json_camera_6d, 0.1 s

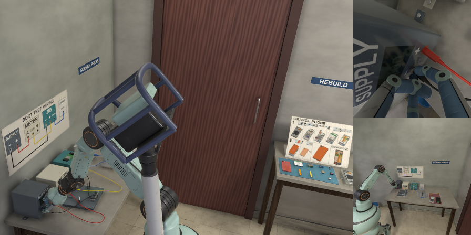R -659 448 1605, -72 63 30, 67 75 4, 18, tips 0 25 112, 9 8 146, -10 9 147. Base. Camera 2006, 8 -90 -43
{"arm": {"position": [-0.659, 0.448, 1.605], "rotation": [0.200, -0.230, 0.952, 0.665, 0.745, 0.040], "gripper": 0.018, "thumb": [0.000, 0.025, 0.112], "index": [0.009, 0.008, 0.146], "middle": [-0.010, 0.009, 0.147]}, "base": [0.000, 0.000, 0.000]}

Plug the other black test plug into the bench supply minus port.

{"arm": {"position": [-0.652, 0.451, 1.605], "rotation": [0.201, -0.231, 0.952, 0.666, 0.745, 0.040], "gripper": 0.002, "thumb": [0.000, 0.025, 0.111], "index": [-0.001, 0.007, 0.142], "middle": [0.001, 0.010, 0.143]}, "base": [0.000, 0.000, 0.000]}
